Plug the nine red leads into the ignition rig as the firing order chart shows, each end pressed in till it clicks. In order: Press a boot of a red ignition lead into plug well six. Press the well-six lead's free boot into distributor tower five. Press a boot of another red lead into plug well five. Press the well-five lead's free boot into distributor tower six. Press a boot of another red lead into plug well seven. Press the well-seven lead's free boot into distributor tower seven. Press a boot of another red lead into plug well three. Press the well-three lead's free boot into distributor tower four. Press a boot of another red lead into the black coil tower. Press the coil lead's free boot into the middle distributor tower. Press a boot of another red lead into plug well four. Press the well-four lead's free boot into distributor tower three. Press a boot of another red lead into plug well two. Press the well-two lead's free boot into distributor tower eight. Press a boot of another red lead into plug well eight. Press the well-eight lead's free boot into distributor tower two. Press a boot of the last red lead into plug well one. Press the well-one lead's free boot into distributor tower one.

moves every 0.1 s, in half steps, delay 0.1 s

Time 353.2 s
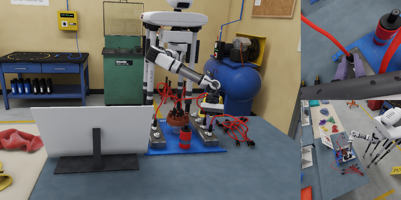C520 R577632510487573433402502521015e507556583

hold
R502496502500498498510
hold
hold
hold
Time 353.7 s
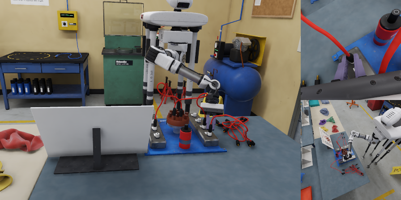C520 R577632510488574433402502520015e507556583

hold
hold
R501488510e504484502
R506466530502502502500
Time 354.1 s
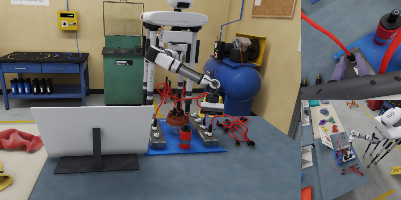C520 R578631510488574433402502520025e507555583

R516442553506502502500
R529422570514502499500e503446514
R535420570520502499500
R536432560520502499500e506478504
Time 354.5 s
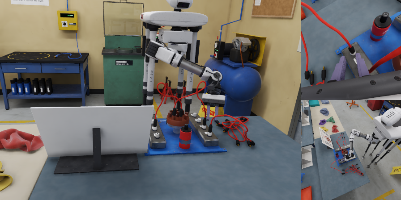C520 R582618522487577438402501521025e507545586

R529456540514500499500e502510496
hold
R504496504
hold
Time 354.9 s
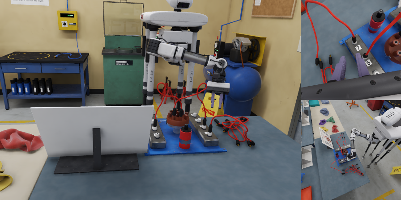C520 R586610529488582444402500522025e508546585

hold
hold
hold
R529514486512512497507
